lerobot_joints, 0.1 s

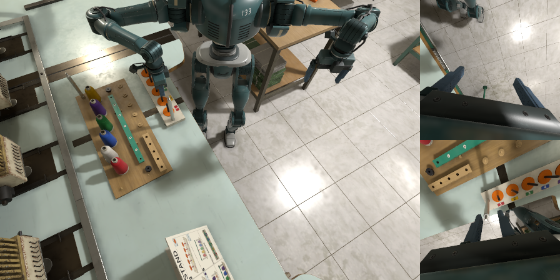R joints 94 72 -88 128 -85 95 124, 346 -280 254, 0 0 -100, -93 -38 0, 34. L joints 122 75 -95 111 108 -111 40, 362 359 385, 0 0 -100, 0 100 0, 110. Torso joints 473. Base. Camera 997 -65 1068, -46 1 -89, -4 100 3
{"right_j1.pos": 94.5, "right_j2.pos": 71.9, "right_j3.pos": -87.5, "right_j4.pos": 128.1, "right_j5.pos": -84.6, "right_j6.pos": 94.5, "right_j7.pos": 124.1, "right_grip.pos": 31, "left_j1.pos": 121.9, "left_j2.pos": 74.6, "left_j3.pos": -94.5, "left_j4.pos": 111.4, "left_j5.pos": 108.3, "left_j6.pos": -111.0, "left_j7.pos": 39.9, "left_grip.pos": 100, "t1.pos": 472.6, "forward.pos": 0.0, "left.pos": 0.0, "turn_left.pos": 0.0}

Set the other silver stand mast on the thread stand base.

{"right_j1.pos": 94.0, "right_j2.pos": 78.8, "right_j3.pos": -86.6, "right_j4.pos": 128.4, "right_j5.pos": -84.7, "right_j6.pos": 95.4, "right_j7.pos": 107.7, "right_grip.pos": 31, "left_j1.pos": 121.9, "left_j2.pos": 74.6, "left_j3.pos": -94.5, "left_j4.pos": 111.4, "left_j5.pos": 108.3, "left_j6.pos": -111.0, "left_j7.pos": 39.9, "left_grip.pos": 100, "t1.pos": 472.6, "forward.pos": 0.0, "left.pos": 0.0, "turn_left.pos": 0.0}
